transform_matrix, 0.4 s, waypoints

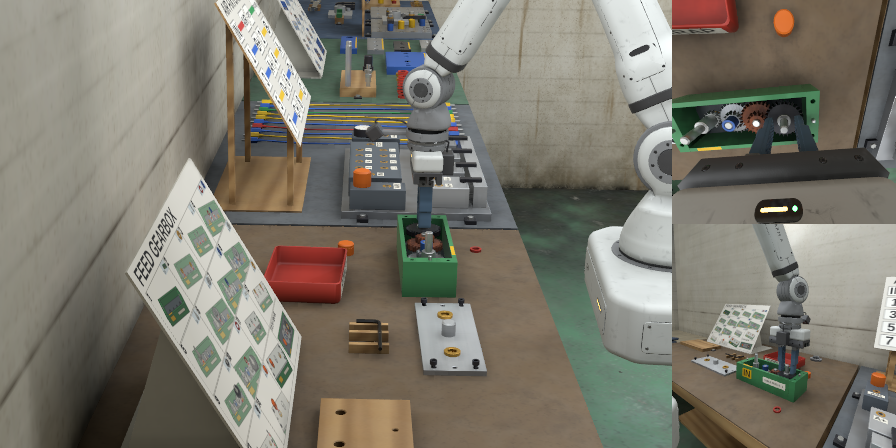R 437 -131 73, 0 0 -100, 9 -100 0, 29. Base. Camera 408 1660 672, 9 -94 -33, -99 -10 1
matrix: 0.996 0.088 0.000 0.437 0.088 -0.996 -0.001 -0.131 0.000 0.001 -1.000 0.073; gripper: 0.029
base: 0.000 0.000 0.000

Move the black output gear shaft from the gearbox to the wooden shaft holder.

matrix: 0.996 0.088 0.000 0.436 0.088 -0.996 -0.001 -0.132 0.000 0.001 -1.000 0.072; gripper: 0.001
